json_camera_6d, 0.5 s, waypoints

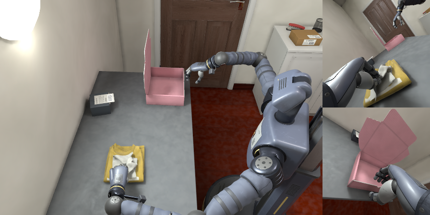R 184 -161 1465, -17 65 74, -91 -39 14, 39, tips 15 20 124, 21 74 125, 4 74 125, -13 75 122, -28 76 109. L -163 297 1135, -2 17 99, 1 99 -17, 0, tips 14 -38 125, 20 -52 126, 4 -50 125, -13 -47 122, -27 -49 109. Base. Camera 1879, 1 -71 -70
{"right": {"position": [0.184, -0.161, 1.465], "rotation": [-0.378, 0.647, -0.662, -0.910, -0.390, 0.138], "gripper": 0.039, "thumb": [0.015, 0.020, 0.124], "index": [0.021, 0.074, 0.125], "middle": [0.004, 0.074, 0.125], "ring": [-0.013, 0.075, 0.122], "little": [-0.028, 0.076, 0.109]}, "left": {"position": [-0.163, 0.297, 1.135], "rotation": [1.000, -0.008, 0.021, 0.012, 0.986, -0.167], "gripper": 0.000, "thumb": [0.014, -0.038, 0.125], "index": [0.020, -0.052, 0.126], "middle": [0.004, -0.050, 0.125], "ring": [-0.013, -0.047, 0.122], "little": [-0.027, -0.049, 0.109]}, "base": [0.000, 0.000, 0.000]}

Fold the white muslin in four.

{"right": {"position": [0.184, -0.161, 1.465], "rotation": [-0.378, 0.647, -0.662, -0.910, -0.390, 0.138], "gripper": 0.039, "thumb": [0.015, 0.020, 0.124], "index": [0.021, 0.073, 0.125], "middle": [0.004, 0.073, 0.125], "ring": [-0.013, 0.075, 0.122], "little": [-0.028, 0.076, 0.109]}, "left": {"position": [-0.173, 0.271, 1.121], "rotation": [1.000, -0.009, 0.021, 0.013, 0.983, -0.186], "gripper": 0.000, "thumb": [0.017, -0.061, 0.117], "index": [0.019, -0.038, 0.120], "middle": [0.005, -0.045, 0.123], "ring": [-0.013, -0.047, 0.122], "little": [-0.027, -0.049, 0.109]}, "base": [0.000, 0.000, 0.000]}
